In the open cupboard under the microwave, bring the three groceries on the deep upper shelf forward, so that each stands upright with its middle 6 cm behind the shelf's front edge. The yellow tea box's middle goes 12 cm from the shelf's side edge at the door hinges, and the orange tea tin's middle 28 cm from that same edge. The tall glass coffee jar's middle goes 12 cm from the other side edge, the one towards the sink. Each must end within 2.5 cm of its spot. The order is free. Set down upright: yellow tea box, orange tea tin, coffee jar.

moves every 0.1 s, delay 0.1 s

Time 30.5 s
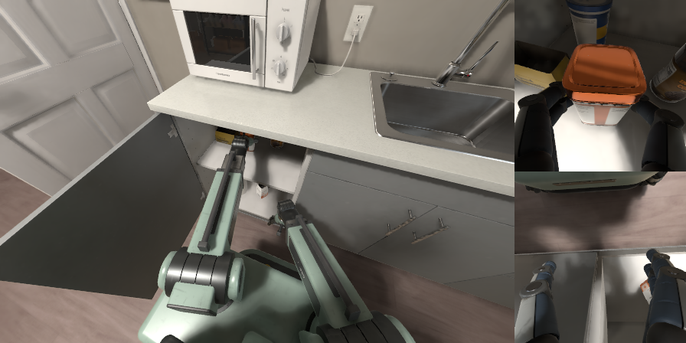C550 R533717337508599508407504538126t500425646i512574647m488574647e532647310 L485658438509555583599500490067t500545646i512461646m488461646e478621364

L496498482505513499500
L496498482504513499500
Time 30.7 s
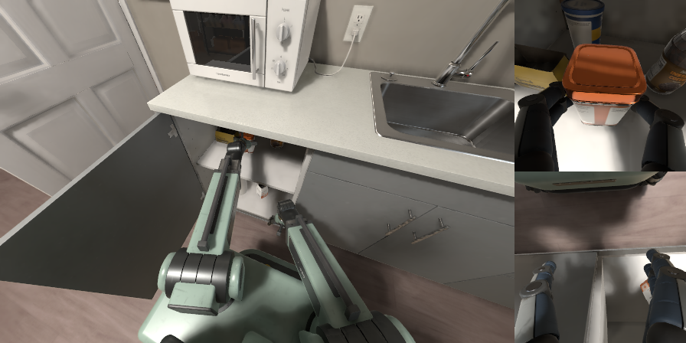C550 R533717337508599508407504538126t500425646i512574647m488574647e532647310 L484657435515551584598500482067t500545646i512461646m488461646e475623359

L496498480503514500500
L496498478502517500500
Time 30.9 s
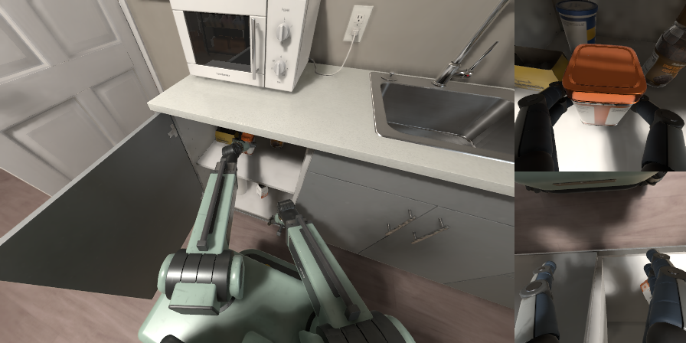C550 R533717337508599508407504538126t500425646i512574647m488574647e532647310 L484657432522550584597500475067t500545646i512461646m488461646e471624356

L495498475501519500500
L495498473500521500500
